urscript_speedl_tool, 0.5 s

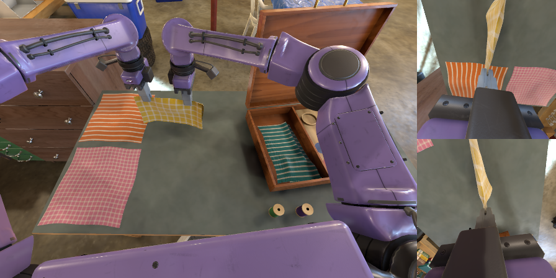R -71 431 431, 0 100 0, 11 0 99, 2. L -217 431 450, 1 100 0, -12 0 -99, 2. Base. Camera 583, 0 84 54, 100 0 0

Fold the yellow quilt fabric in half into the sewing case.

speedl(in_tool([0.052, -0.124, -0.026, -0.02, 0.00, 0.23]), a=5) # right
rq_move(247) # right
speedl(in_tool([-0.047, 0.091, -0.030, -0.01, -0.01, 0.21]), a=5) # left
rq_move(247) # left
set_base([0.000, 0.000, 0.000])
